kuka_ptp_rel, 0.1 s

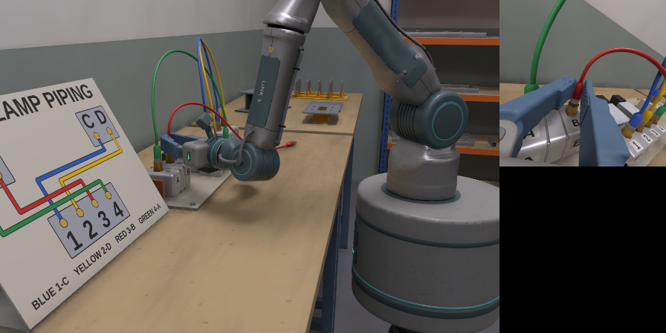R joints -43 38 128 -115 85 -13, 565 188 112, 93 -37 1, -37 -93 0, 13. Torso joints 125. Base. Camera 21 1154 374, 33 -90 -28, -94 -35 0

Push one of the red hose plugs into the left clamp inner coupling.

PTP_REL {A1 -0.01, A2 0.44, A3 -0.10, A4 -0.02, A5 0.13, A6 0.29}
GRIP(0.0)
